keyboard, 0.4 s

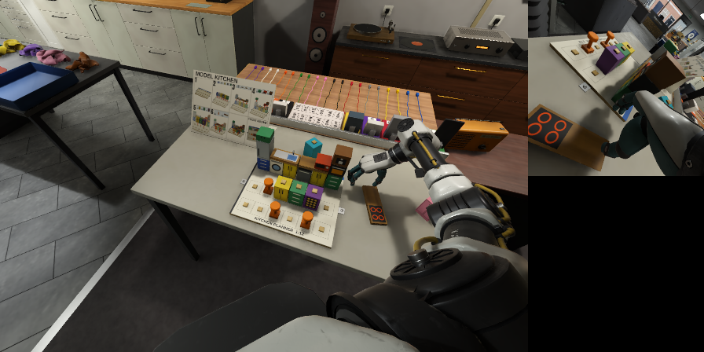R 366 635 494, 0 100 1, -99 0 13, 65, tips 15 6 125, 24 87 126, 6 87 125, -10 41 67, -22 39 60. Base. Head -24 50. Camera 695, 0 77 64, 100 0 0

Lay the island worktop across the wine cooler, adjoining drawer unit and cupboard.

> a1 f6 s2 q1
